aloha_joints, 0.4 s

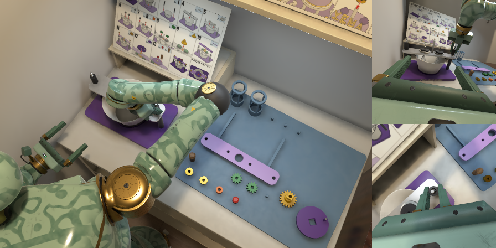R joints 95 61 -109 123 -158 118 101, 403 -362 980, 11 -46 -88, -97 -23 0, 20. L joints -3 3 -26 110 88 -42 116, 391 -64 979, 48 -88 4, -88 -48 -1, 110. Torso joints 376. Base. Camera -190 -333 2025, 43 -9 -90, -29 -96 -4
[-0.061, 0.050, -0.452, 1.927, 1.539, -0.737, 2.029, 1.00, 1.666, 1.060, -1.898, 2.139, -2.758, 2.068, 1.770, 0.19, 0.376, 0.000, 0.000, 0.000]

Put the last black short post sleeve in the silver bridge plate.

[-0.061, 0.050, -0.452, 1.926, 1.540, -0.737, 2.029, 1.00, 1.642, 1.057, -1.898, 2.133, -2.766, 2.048, 1.786, 0.00, 0.375, 0.000, 0.000, 0.000]
